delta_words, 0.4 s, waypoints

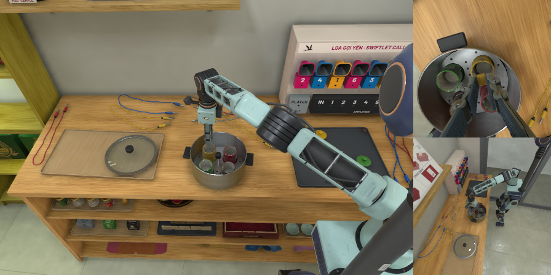R -16 869 808, 0 100 1, 17 -1 99, 17. Base. Camera 1006, -2 73 68, 100 3 0

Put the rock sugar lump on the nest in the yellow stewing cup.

R left 2 down 36 away 2 tipaway 0 close 1 B500500500
